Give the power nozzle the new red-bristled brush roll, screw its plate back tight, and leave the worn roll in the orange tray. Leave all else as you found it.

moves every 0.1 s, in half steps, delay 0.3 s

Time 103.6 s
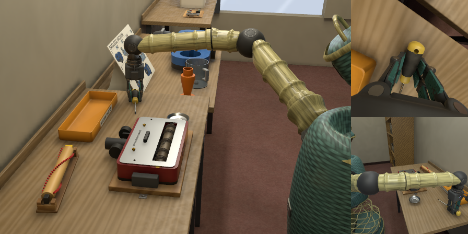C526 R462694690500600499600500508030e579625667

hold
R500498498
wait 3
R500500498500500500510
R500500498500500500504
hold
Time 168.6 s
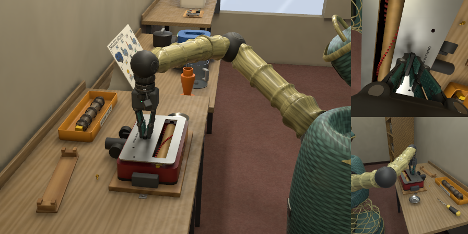C526 R480672568501600501401501516011e559627657

R500504500
R500506500
R500506500
R500504500
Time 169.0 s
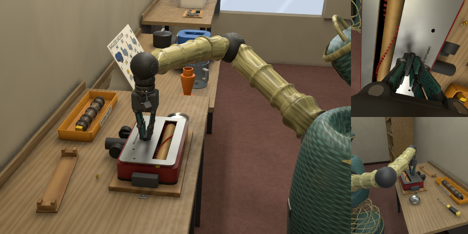C526 R480673568501600500401501515011e559627657

hold
hold
R500502500500500500518
hold
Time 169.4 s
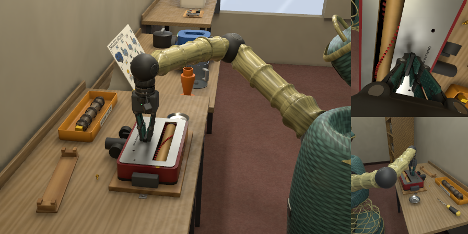C526 R480674568501600500401501515011e559628657

hold
hold
hold
R500490500
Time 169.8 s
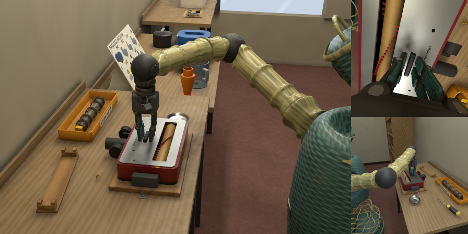C526 R480675568501600500401501515029e559628657

R500476500
R500454498
R497444494
R472454477
